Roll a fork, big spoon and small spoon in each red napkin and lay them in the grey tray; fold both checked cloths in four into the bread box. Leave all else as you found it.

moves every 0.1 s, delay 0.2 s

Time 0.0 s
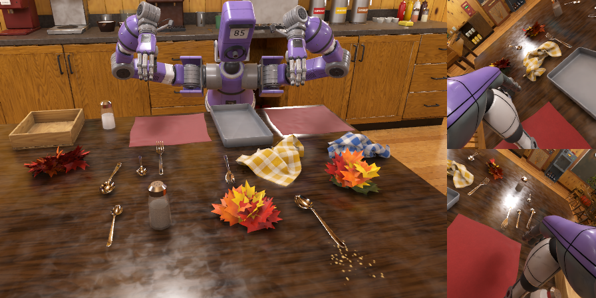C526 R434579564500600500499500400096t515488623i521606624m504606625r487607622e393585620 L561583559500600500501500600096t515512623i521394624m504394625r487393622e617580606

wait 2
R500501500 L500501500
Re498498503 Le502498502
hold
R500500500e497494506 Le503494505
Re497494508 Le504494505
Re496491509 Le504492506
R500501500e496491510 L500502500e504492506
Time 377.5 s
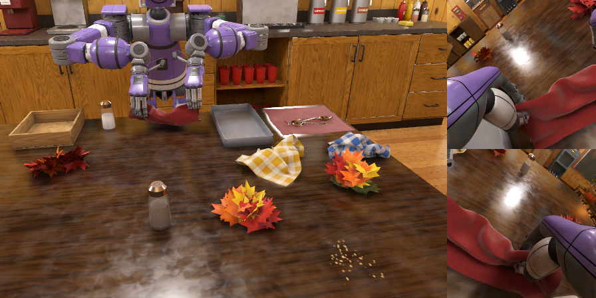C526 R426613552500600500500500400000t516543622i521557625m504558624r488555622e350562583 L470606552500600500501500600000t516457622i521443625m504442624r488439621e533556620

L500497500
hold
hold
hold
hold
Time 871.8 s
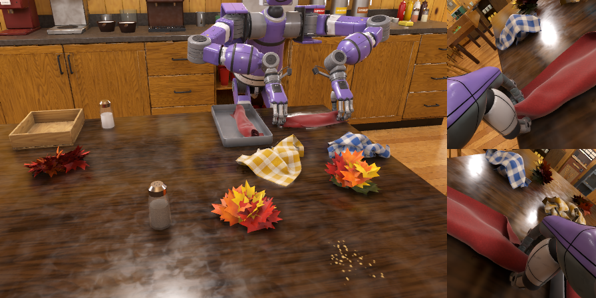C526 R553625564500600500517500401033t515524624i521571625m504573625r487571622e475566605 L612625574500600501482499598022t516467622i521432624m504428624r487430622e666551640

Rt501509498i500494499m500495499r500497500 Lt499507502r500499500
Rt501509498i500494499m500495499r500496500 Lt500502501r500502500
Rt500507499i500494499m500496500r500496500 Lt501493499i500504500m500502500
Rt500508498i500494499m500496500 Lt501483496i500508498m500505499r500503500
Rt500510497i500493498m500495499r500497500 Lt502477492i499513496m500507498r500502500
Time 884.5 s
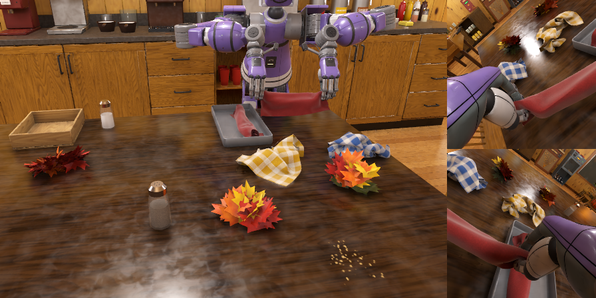C526 R532600561500600500498500400000t516543622i521557626m504555625r488550622e462554616 L592600560501600501501499600000t517454622i520439626m504442624r487446622e659539618

B501500496
B501501496
B501501495
B501501494
B501501494
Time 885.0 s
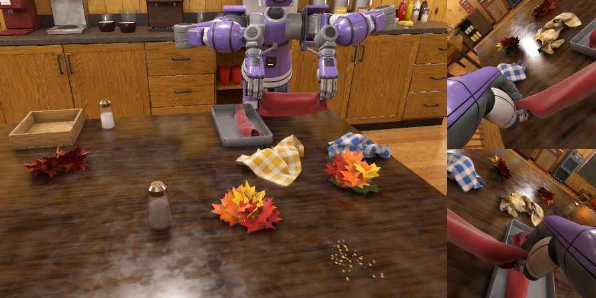C526 R531600561500600500497500400000t516543622i521557626m504555625r488550622e462554616 L591600559501600501503499600000t517454622i520439626m504442624r487446622e659539616

B501501494
B502501493
B502502492
B502502492
B501501492
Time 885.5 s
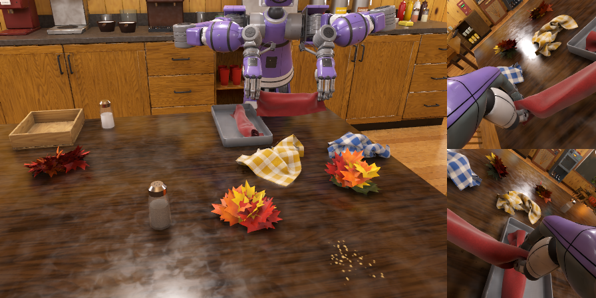C526 R528600561500600500494500400000t516543622i521557626m504555625r488550622e460554618 L588600558501600500505499600000t517454622i520439626m504442624r487446622e657539613

B502501492
B502502492
B502502491
B502502491
B502501491
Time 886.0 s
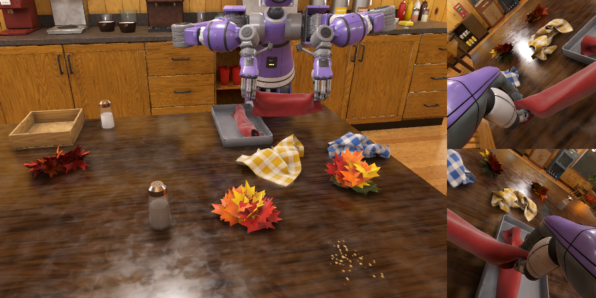C526 R525600561500600500491500400000t516543622i521557626m504555625r488550622e459554620 L584600556501600500508499600000t517454622i520439626m504442624r487446622e656539609

B502501491
B502502491
B502502491
B502502491
B502501491
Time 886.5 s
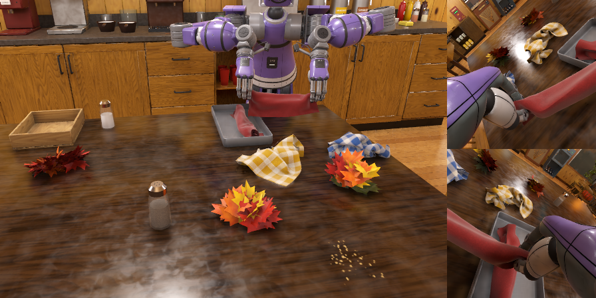C526 R521600561500600500488500401000t516543622i521557626m504555625r488550622e457554622 L580600554501600500511499599000t517454622i520439626m504442624r487446622e653539605

B502501491
B502502491
B501502491
B501501492
B502501493
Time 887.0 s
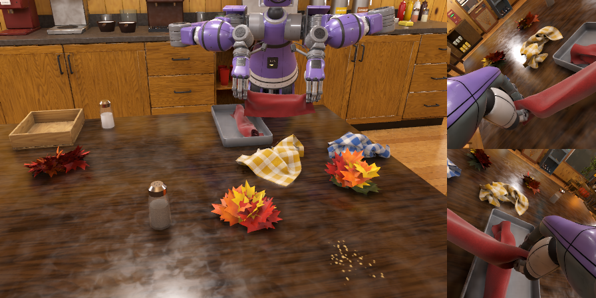C526 R517600562500600500485500401000t516543622i521557626m504555625r488550622e455554625 L577600552501600500515499599000t517454622i520439626m504443624r487446622e651539601

B502501493
B502502493
B501502493
B501501494
B501500495
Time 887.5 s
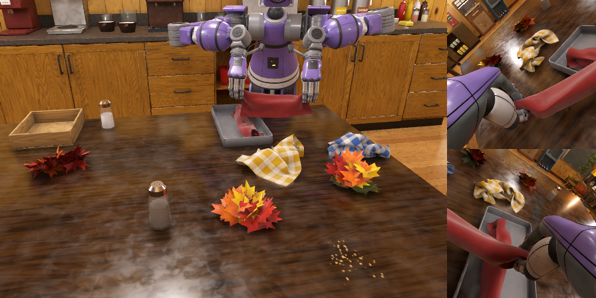C526 R514600562500600500482500402000t516543622i521557626m504555625r488550622e454554627 L573600551501600500517499598000t517454622i520439626m504443624r487446622e649539598

B501501495
B501501496
Lt501484492 B501501496
B501500497
B500500497
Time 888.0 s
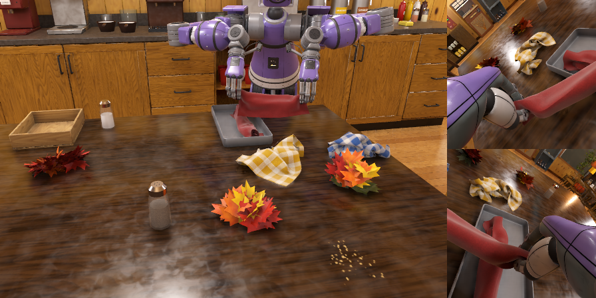C526 R512600562500600500480500402000t516543622i521557626m504555625r488550622e453554628 L571600550501600500519499598000t517454622i520439626m504443624r487446622e648539595

hold
B500501499
hold
B502502491
B506504475
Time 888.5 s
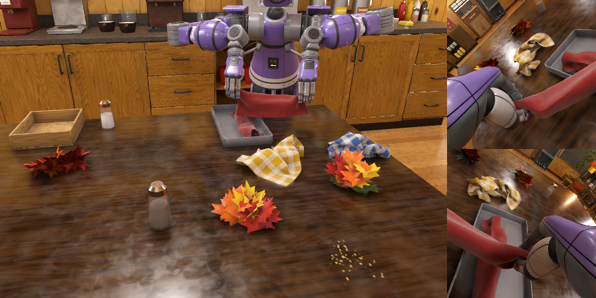C526 R511600563500600500479500402000t516543622i521557626m504555625r488550622e453554629 L570600550501600500520499598000t517454622i520439626m504443624r487446622e647539595

B510507456
B513510443
Lm500505498 B514511437
B514511437
B512509445
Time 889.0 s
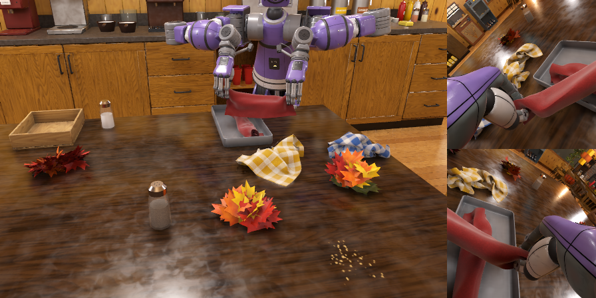C526 R499600565500600500469500405000t516543622i521557626m504555625r488550622e449554638 L556600546501600500531499595000t517454621i520439626m504443624r487446622e638539582

Ri499484494 B509507460
B505504479
hold
hold
hold
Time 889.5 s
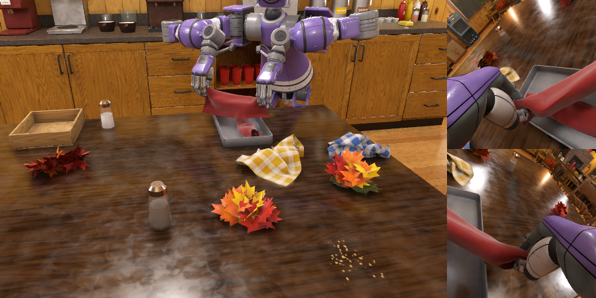C526 R481600572500600500453500412000t516544622i522556626m504555625r488550622e444554652 L534600543501600500547499588000t517454621i520439626m504443624r487446622e620539564

hold
hold
hold
R501500501500501500500 L500500499500501500500
R502500502500503500500 L499500497500503500500
R504500504501505500500 L498500495501505500500
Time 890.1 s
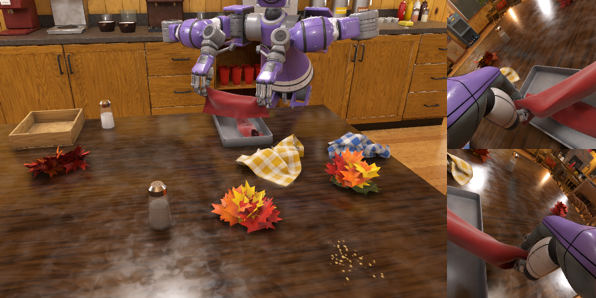C526 R481600572500600500453500412000t516544622i522556626m504555625r488550622e444554652 L534600543501600500547499589000t517454621i520439626m504443624r487446622e621539564

R506500506501507499500m500494497 L498500493501507500500
R507500507501509499500 L497500491501509500500
R508500507502510499500 L496500490501511500500
R509500507502511499500r500499500 L496500490502511499500
R510500508502511499500 L496500490502511499500
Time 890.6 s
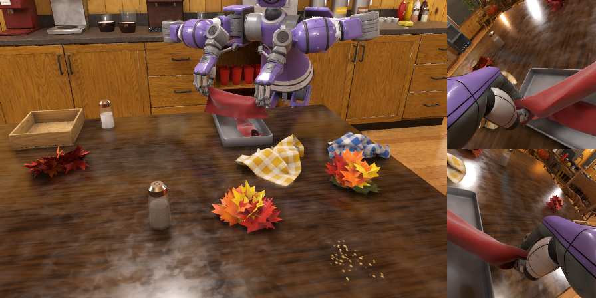C526 R484600574501600501444502417000t516544622i522556626m504554624r488550622e445554650 L533600540501600501556498583000t517454621i520439626m504443624r487446622e621539565

R510500508502511499500 L494500490501512499500
R510500507501511499500 L494500490501511499500
R511500507501511499500 L494500490501511499500
R511500507502511498500e508497488 L494500491501511499500
R511500506502511498500e508492488 L493500492501511499500
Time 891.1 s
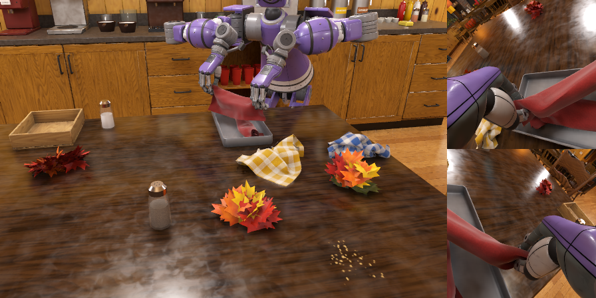C526 R489600578504600503428505430000t516544622i522556626m504554624r488550622e448555644 L530600535504600504572495570000t517454621i520439626m504444624r487446622e620540564

R511500505501511499500e508488488 L493500492501511499500
R512500505501511499500e510486487 L493500492501511499500
R513500505502511498500e511485487 L492500493501511498500
R512500505502511498500e511485488 L492500494501511498500
R512501505501511498500e511485489 L492501494501511498500
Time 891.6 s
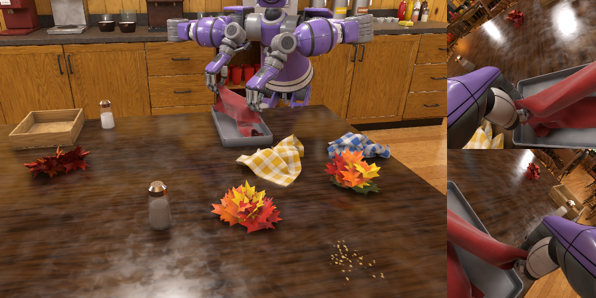C526 R495600581507600504416508447000t516544622i522556626m504554624r488550622e452551637 L527600531507600505584491553000t517454621i520439626m504444624r487446622e615542563

R513500504501511498500e511486489 L492500494501511499500
R513500503501511498500e512486489 L491500494501511499500
R512500503501511498500e512486490 L492500495500511498500
R513500503500511498500e513483490 L491499496500511498500
R512500503501510498500e513487491 L492501496500510498500
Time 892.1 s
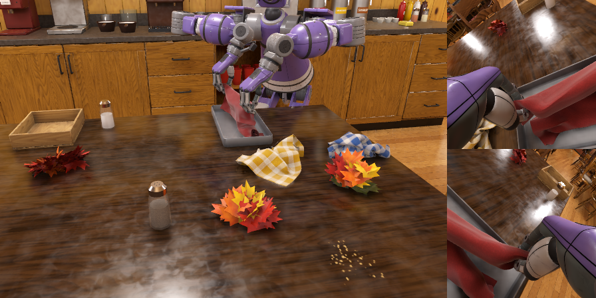C526 R501601583511599505408512464000t516544622i522556626m504554624r488550622e458543632 L523601528511599505592488537000t517454621i520439626m504444624r487446622e608544561

R510499502501508499500e510490493 L493500496500509499500
R507500501500506499500e506493496 L495500498500506499500
R505501501500504499500e505495497 L497501499500504499500
Re503494499
R501499500
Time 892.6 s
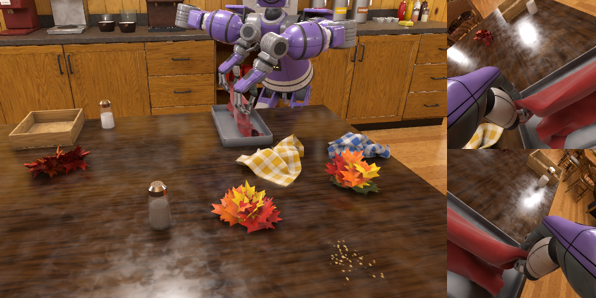C526 R508601585515599503403515481000t516544622i522556626m504554624r488550622e463537627 L519601526515599503597485519000t518454621i520439626m504444624r487446622e601546561

hold
hold
hold
hold
hold
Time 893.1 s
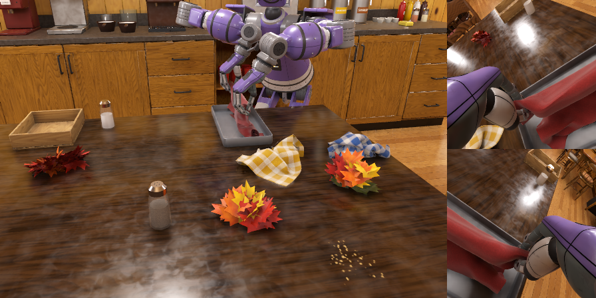C526 R508601585516599503403516483000t516544622i522556626m504554624r488550622e464535627 L519601525515599502597484517000t518454621i520439626m504444624r487446622e600546561

R500501500 L500500500
R500502500e502495500 L500501500
R500504500e503492500 L499504500501500500500
R500505500e504494499 L499505500
R500506500 L499506500
R501507501 L499507500
R501508501 L498508500
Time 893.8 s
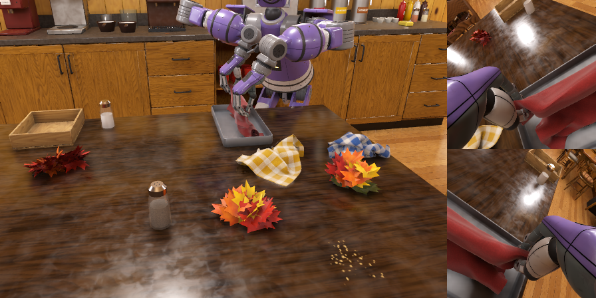C526 R508603584515599503403516483000t516544622i522556626m504554624r488550622e465533627 L518602525515599503597484517000t518454621i520439626m504444624r487446622e600546561

R500508500 L498508500
R499507499 L498508500
R499507500 L498507499
R498506500 L497506499
R497506500500500501500 L496506499499500501500
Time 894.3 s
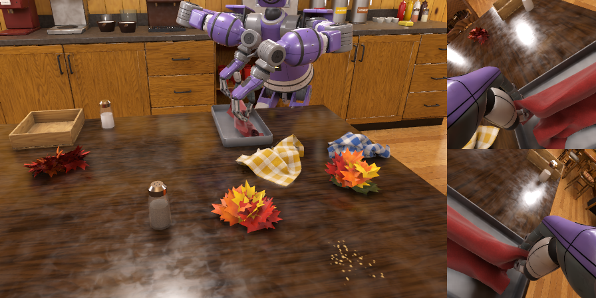C526 R508606584515599503403516483000t516544622i522556626m504554624r488550622e465535626 L518606525515599503597484517000t518454621i520439626m504444624r487446622e599549561

R496505499 L496505499
R496505499500500501500 L496505499500500501500
R495504499499500501500 L495504499500500501500
R495504499 L495504500500500501500e496500500
R495504499500500501500 L495504500500500501500e495499500
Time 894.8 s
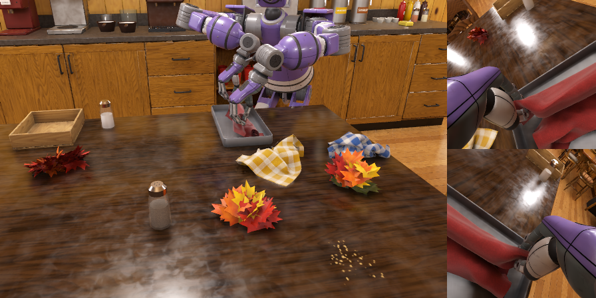C526 R507610584514599503403514483000t516544622i522556626m504554624r488550622e465537626 L515610525514599503597486517000t518454621i520439626m504444624r487446622e597551560

R495505500500500501500 L495505499500500501500
R495505500500500501500 L495505499500500501500
R495505500500500501500 L495505499500500501500
R495503499 L495503499499500502500
R496503499499500501500 L496503499
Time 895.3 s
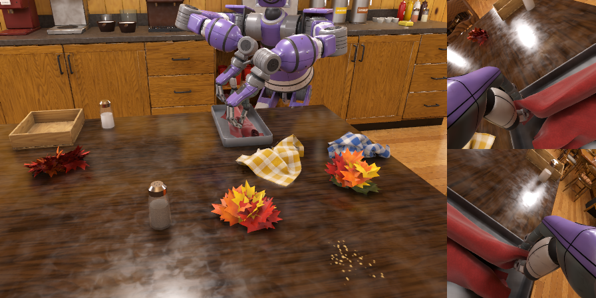C526 R504612584512599502402513483000t516544622i522556626m504554624r488550622e464538627 L513612524513599503598487517000t518454621i520439626m504444624r487446622e595551561

R496504499499500502500 L496503499500500501500
R496504499500500502500 L495504499500500501500
R495503499 L495504499500500502500
R495503500500500501500 L496503499
R495503500499500502500 L496503499499500501500
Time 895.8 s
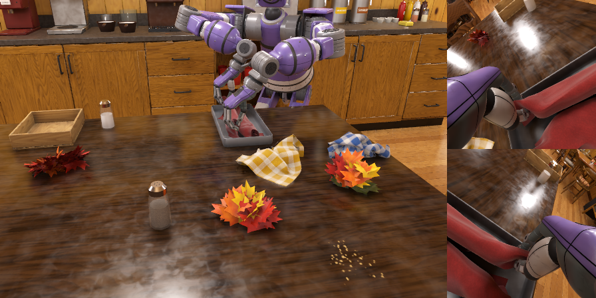C526 R501614583510599502402510483000t516544622i522556626m504554624r488550622e464539627 L510614524510599502598490517000t518453621i520439626m504444624r487446622e593553561

R496503499 L496503499499500501500
R496502499500500501500 L496503500500500502500
R497502499500500501500 L496502500
R497502500
L498501500
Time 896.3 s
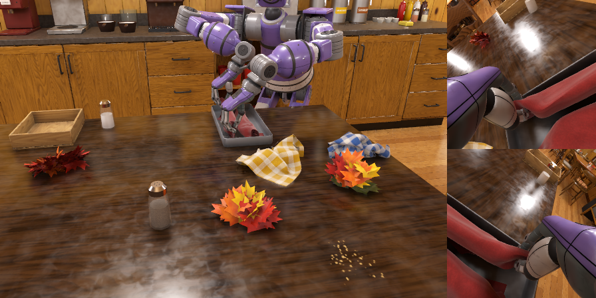C526 R499616583508600502402508483000t516544622i522556626m504554624r488550622e463540627 L508616523507600502598493517000t518453621i520439626m504444624r487446622e592555561

hold
hold
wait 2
R500500500500500501500 L500500500500500501500
R500501500
R499502500500500502500 L500502500499500501500
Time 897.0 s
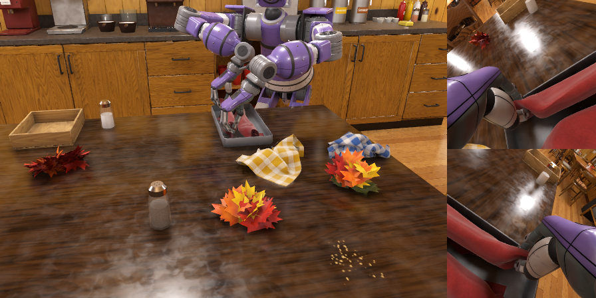C526 R498616583507600501402507483000t516544622i522556626m504554624r488550622e463540627 L507616523507600502598493517000t518453621i520439626m504444624r487446622e591556561

R499502500499500502500 L500503500499500502500
R499503500499500503500 L499504500500500503500
R500504499499500503500e505497496 L499503499500500503500
R500504499500500503500e506500495 L500504499499500503500
R499503500500500503500e505500496 L500503500499500503500
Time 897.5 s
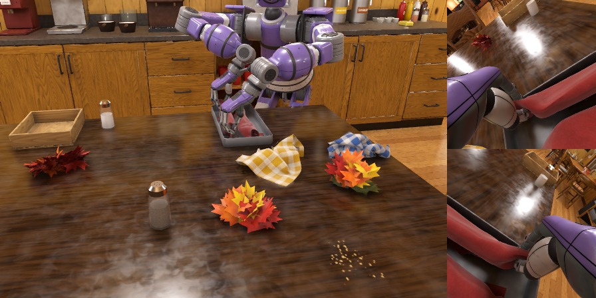C526 R498618583503600501402503483000t516544622i522556626m504554624r488550622e464541626 L506618523503600501598497517000t518453621i520439626m504444624r487446622e592557561

R500503500499500503500e503502497 L500504500500500503500
R501504500499500502500e505502496 L500504500500500503500
R501505501500500502500e503503497 L501504500
R501504500500500502500e503503497 L501503500499500502500
R501504501500500502500e503504497 L501504501499500502500
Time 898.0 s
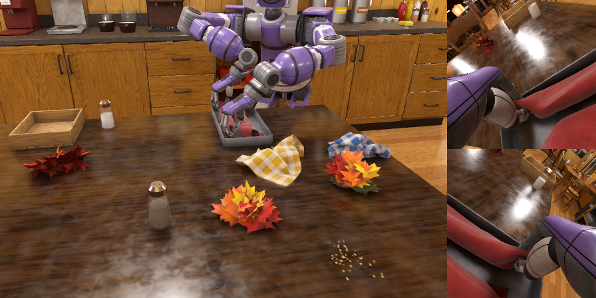C526 R498620583498600500401498483000t516544622i522556626m504554624r488550622e466541624 L506620523498600500598502517000t518453621i520439626m504444624r487446622e595559561

R501503500499500502500e504500497 L501503500500500502500
R500502500e503500498 L500502500
R500501500500500501500 L500502500500500501500
hold
hold
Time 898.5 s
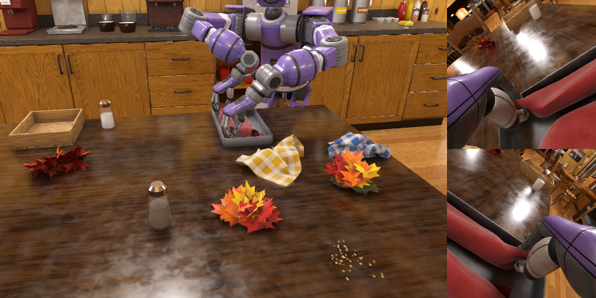C526 R498621583495600499402495483000t516544622i522556626m504554624r488550622e468542622 L507621523495600499598505517000t518453621i520439626m504444624r487446622e596560561

hold
hold
R500501500t502515493i498487494m500497498r500503500 Lt500488494i500515495m500502499r500498500
Rt500500499i498500498m500506500r499512501 Lt499503500i501504498m500494501r500491501
Rt499482502i499513500m500513501r500521501 Lt498521503i501491499m500486501r500484500
Rt499475503i499516500m500518501r500518500 Lt498526503i500486500m500483501r500482500
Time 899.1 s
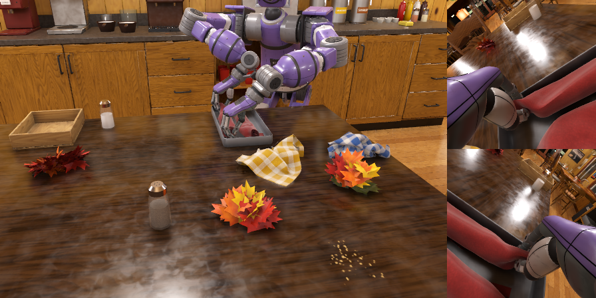C526 R498621583495600499402495483000t516544622i522556626m504554624r488551622e468542622 L507621523495600499598505517000t518454621i520439626m504444624r487445622e597561561

Rt500476502i500517500m500515501r501510499 Lt498525502i500485500m500490500
Rt500488501i500509500m500511501r500507499 Lt499512500i500493500m500491500
Rt500497500i500503500m500507500 Lt500504500m500493500
Rm500505500 Lm500495500
Lm500498501
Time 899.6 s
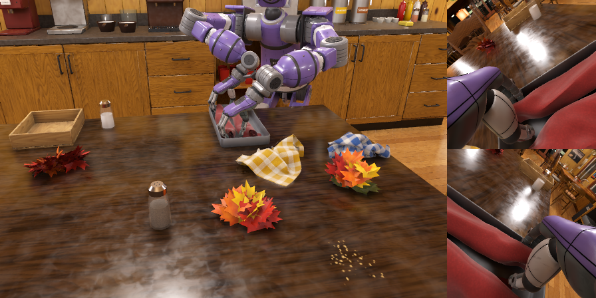C526 R498622583495600499402495483041t515519625i521575625m504574625r488573621e468542622 L507621523495600499598505517040t515481624i521425625m504427625r487426622e597561561

Lt500499500
R500499500
Rm500501500 L501500500
R501499500m500500501 L501499500m500501500
L501499500
R501499500m500498500 L501499500m500502500
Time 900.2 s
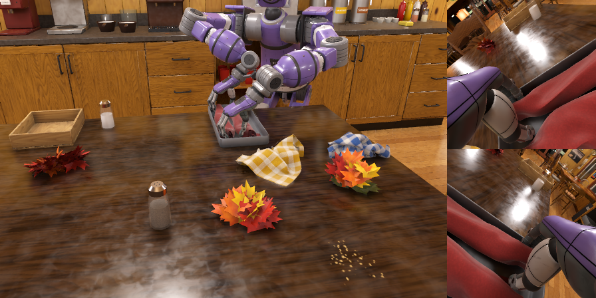C526 R498621583495600499402495483041t515519625i521575625m504577625r487575621e468542622 L507621523495600499598505517041t515481624i521425625m504424626r487425622e597561561

R501499501
R502499501m500498500 L501499500
R502499500m500499500 L502499501
Rm500499500
R501499500 L501499500
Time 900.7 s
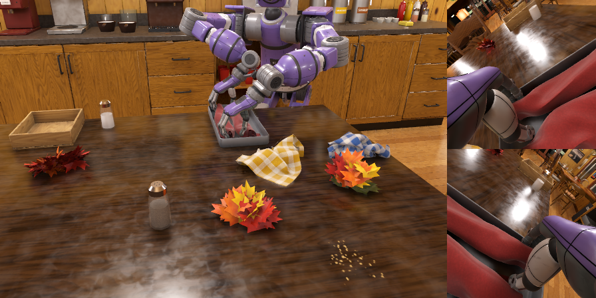C526 R499621583495600499402495483040t515519625i521575625m504575626r487575621e469542622 L507621523495600499598505517040t515481624i521425625m504426626r487425622e597560561

R501499500 L501499500
R501499500 L501499500
R501499500 L501499500
R501498500 L501498500
R501497500 L501497500
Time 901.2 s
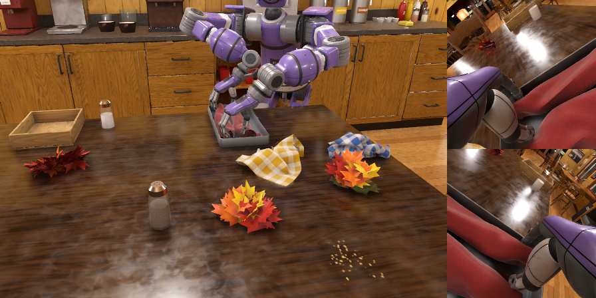C526 R499620583495600499402495483040t515519625i521575625m504574625r487575621e469542622 L508620523495600499598505517040t515481624i521425625m504426626r487425622e598560561

R501496500 L500496501
R500495500500500499500t500495500i500505500m500505500r500506500 L500495501500500499500t500506500i500495500m500494500r500494500
R499494500t500492500i500507500m500507500r500508500 L500493500t500508500i500493500m500492500r500492500
R499492500500500499500t500493500 L500492500500500499500t500507500
R500492500500500499500 L499492500501500499500
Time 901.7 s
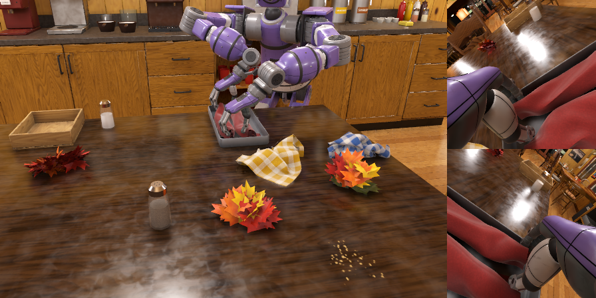C526 R500619583495600499402495483042t515519625i521575625m504575625r487576621e469541622 L508619524495600499598505517042t515482624i521424625m504425626r487424622e599559561

R500491500500500498500 L499492499501500498500
R499491500501500498500 L499491500
R499490500501500498500 L500489500500500498500
R500488500501500497500 L501488500500500497500e496489499
R500486500500500496500 L500486500501500496500e494487500
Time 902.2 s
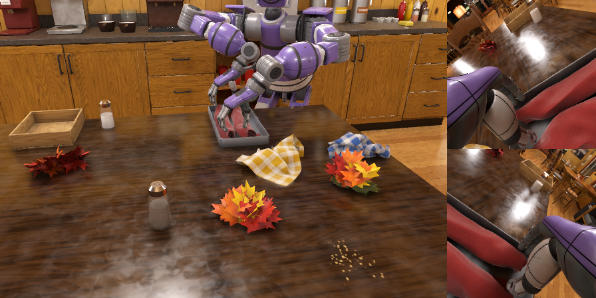C526 R499614583498600500402498483054t515512625i521581625m504581625r487583621e467539624 L508614524498600500598502517055t515488624i521418625m504418626r487418622e597557561

R499485500501499496500 L500484500501500496500e493486500
R498483499501498496500 L502483501501498496500e496487500
R497482498501497497500 L504483501500496496500
R494481497500494498500 L506482502500494497500
R491482496500491499500 L509481503500492499500
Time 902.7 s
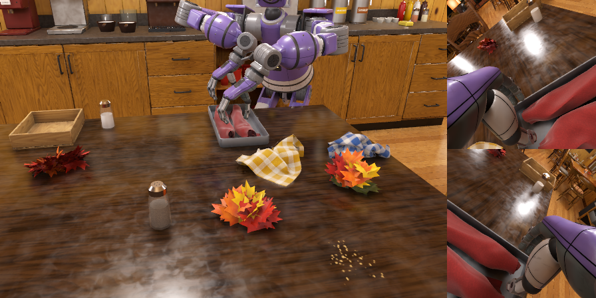C526 R499606583505600501402505481054t515512625i521581625m504581625r487583621e464535628 L509606524505600501598495519055t515488624i521418625m504418626r487418622e595550561

R490483495500490499500 L510482503501490500500
R491484496500491500500e492489513 L509484502501491500500
R493487497500493500500 L507488502500493500500
R495492498500495500500 L505491502500495500500
R497496498500497500500 L503496501500497500500
